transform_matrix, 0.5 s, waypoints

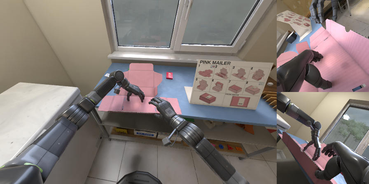R 468 -38 87, 57 44 -69, 55 42 72, 63, tips 15 8 124, 21 86 126, 4 85 125, -12 86 122, -27 88 109. L 586 88 16, 2 0 -100, -5 100 0, 83, tips 14 0 125, 21 -100 126, 2 -96 124, -13 -99 122, -28 -99 105. Base. Head 6 38. Camera 125 8 543, 72 8 -69, 11 -99 -1
right matrix: -0.612 0.549 0.570 0.468 0.791 0.424 0.441 -0.038 0.001 0.721 -0.693 0.087; gripper: 0.063; thumb: 0.015 0.008 0.124; index: 0.021 0.086 0.126; middle: 0.004 0.085 0.125; ring: -0.012 0.086 0.122; little: -0.027 0.088 0.109
left matrix: -0.999 -0.049 0.020 0.586 -0.049 0.999 0.001 0.088 -0.020 0.000 -1.000 0.016; gripper: 0.083; thumb: 0.014 0.000 0.125; index: 0.021 -0.100 0.126; middle: 0.002 -0.096 0.124; ring: -0.013 -0.099 0.122; little: -0.028 -0.099 0.105
base: 0.000 0.000 0.000
head: 0.106 0.664

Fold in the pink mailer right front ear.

right matrix: -0.794 0.424 0.435 0.464 0.607 0.551 0.572 -0.091 0.003 0.719 -0.695 0.062; gripper: 0.062; index: 0.021 0.085 0.125
left matrix: -0.999 -0.052 0.004 0.582 -0.052 0.999 0.011 0.091 -0.004 0.011 -1.000 0.002; gripper: 0.088; thumb: 0.016 0.002 0.125; index: 0.021 -0.099 0.126; middle: 0.004 -0.097 0.125; ring: -0.013 -0.100 0.122
head: 0.114 0.665
